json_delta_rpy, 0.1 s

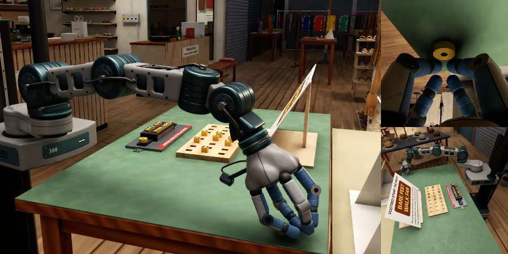R 915 -79 30, 57 0 -82, 58 71 40, 18, tips 0 -18 157, 18 0 158, 0 18 158, -19 0 158. Base. Camera 1077 -753 400, -49 83 -27, 86 51 0

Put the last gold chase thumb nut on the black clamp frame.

{"arm": {"position": {"x": -6.6, "y": -0.9, "z": -0.9}}}
